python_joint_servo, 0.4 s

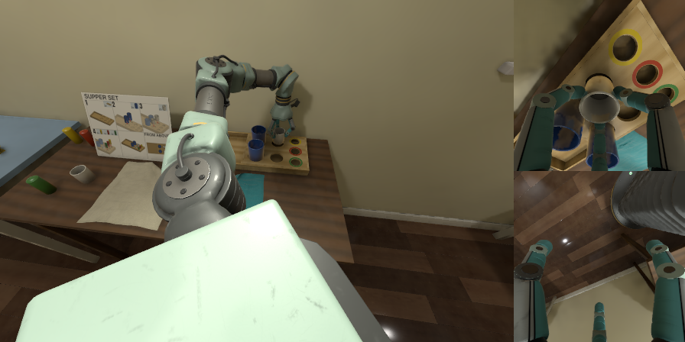R joints 96 49 -72 123 -124 135 116, 392 -223 278, 0 0 -100, 0 100 0, 142, tips 0 -82 147, 71 41 147, -71 41 147. L joints 101 76 -116 72 -109 90 -80, 424 622 97, 0 0 -100, 68 -74 0, 48, tips 0 31 146, 28 -16 146, -29 -16 146. Torso joints 367. Base. Head 65 50. Camera 57 72 597, 27 59 -77, 91 -42 0
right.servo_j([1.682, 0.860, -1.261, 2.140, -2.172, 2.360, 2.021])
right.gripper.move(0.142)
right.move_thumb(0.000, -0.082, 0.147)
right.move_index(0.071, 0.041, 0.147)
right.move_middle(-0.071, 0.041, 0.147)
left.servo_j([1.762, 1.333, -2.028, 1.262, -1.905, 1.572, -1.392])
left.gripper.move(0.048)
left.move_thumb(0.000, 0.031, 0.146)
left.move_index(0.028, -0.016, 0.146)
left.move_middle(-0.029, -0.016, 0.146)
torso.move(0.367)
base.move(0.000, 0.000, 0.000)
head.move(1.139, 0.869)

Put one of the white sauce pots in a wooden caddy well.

left.servo_j([1.725, 1.325, -2.024, 1.248, -1.882, 1.533, -1.384])
left.gripper.move(0.033)
left.move_thumb(0.000, 0.010, 0.138)
left.move_index(0.005, 0.001, 0.135)
left.move_middle(-0.004, 0.001, 0.133)
